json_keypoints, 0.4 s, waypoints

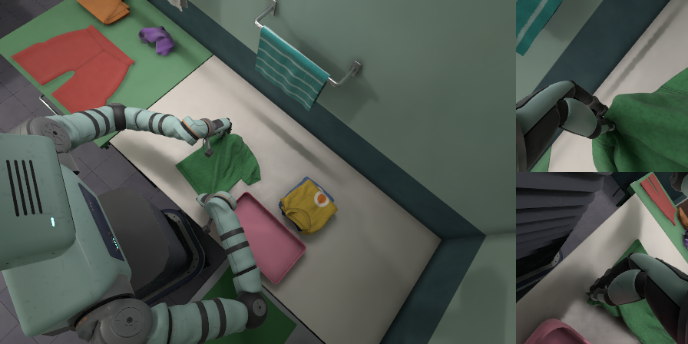R 350 -29 26, 6 -20 -98, -27 94 -21, 0, tips 12 34 105, 18 41 105, 3 40 106. L 535 174 93, 18 3 -98, -97 -17 -18, 0, tips 13 -30 105, 18 -43 106, 3 -42 106. Base. Camera 323 -230 1037, 24 22 -95, 85 -52 10
{"right": {"points": [343.2, -5.2, 142.9, 352.7, -38.4, 27.6, 347.3, -19.6, 23.5], "thumb": [12.0, 33.8, 105.1], "index": [18.2, 40.5, 105.0], "middle": [3.2, 39.8, 106.0]}, "left": {"points": [513.5, 170.0, 211.5, 525.4, 171.9, 91.6, 545.0, 175.2, 95.3], "thumb": [13.4, -29.7, 104.8], "index": [18.2, -43.4, 105.8], "middle": [3.1, -41.5, 105.9]}, "base": [0.0, 0.0, 0.000]}

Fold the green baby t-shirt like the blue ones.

{"right": {"points": [343.2, -5.2, 142.8, 352.7, -38.5, 27.5, 347.3, -19.7, 23.3], "thumb": [18.6, 72.0, 81.2], "index": [14.1, 16.3, 90.2], "middle": [5.4, 25.0, 97.3]}, "left": {"points": [487.3, 165.0, 172.1, 514.8, 169.8, 55.0, 533.5, 173.0, 61.2], "thumb": [17.8, -67.4, 82.8], "index": [15.4, -18.4, 90.9], "middle": [5.0, -28.1, 96.8]}, "base": [0.1, -0.2, 0.000]}
